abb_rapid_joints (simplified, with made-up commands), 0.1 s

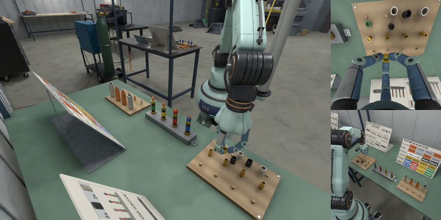R joints -32 27 88 -6 56 -22, 451 285 119, 1 1 -100, 55 83 2, 13, tips 0 -15 146, 12 7 146, -12 7 146. Torso joints 251. Base. Camera 833 404 496, -59 -58 -56, -71 70 2
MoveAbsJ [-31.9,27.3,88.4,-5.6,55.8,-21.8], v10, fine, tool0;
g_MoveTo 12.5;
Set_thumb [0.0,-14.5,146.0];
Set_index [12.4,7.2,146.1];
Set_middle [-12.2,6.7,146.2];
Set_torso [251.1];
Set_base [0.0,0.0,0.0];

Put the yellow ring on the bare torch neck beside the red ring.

MoveAbsJ [-27.8,22.0,94.0,-5.3,55.8,-26.5], v300, fine, tool0;
g_MoveTo 0.2;
Set_thumb [0.0,-2.6,140.0];
Set_index [-3.2,-1.7,137.3];
Set_middle [3.7,-2.2,137.1];
Set_base [-0.1,-0.2,0.0];
